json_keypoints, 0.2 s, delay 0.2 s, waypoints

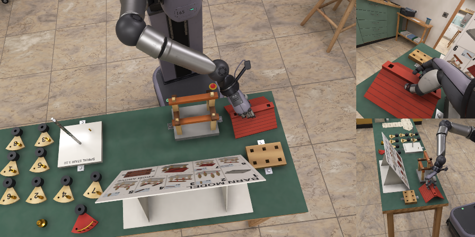R 561 98 60, 3 49 -87, 100 -6 1, 18, tips 12 18 105, 13 61 106, 5 36 62, -8 34 56. Base. Camera 946 -204 958, -44 5 -90, 29 95 -9
{"arm": {"points": [557.0, 38.9, 164.1, 542.1, 98.8, 59.4, 580.2, 96.5, 59.6], "thumb": [12.4, 17.9, 104.6], "index": [12.7, 61.0, 105.5], "middle": [5.1, 36.3, 62.3], "ring": [-8.2, 34.0, 55.7]}, "base": [0.0, 0.0, 0.000]}

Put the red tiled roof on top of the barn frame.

{"arm": {"points": [556.4, 39.1, 163.9, 547.8, 98.8, 59.3, 574.5, 96.7, 59.4], "thumb": [12.5, 26.0, 104.6], "index": [12.7, 51.8, 105.6], "middle": [5.0, 36.1, 61.9], "ring": [-8.2, 34.0, 56.1]}}
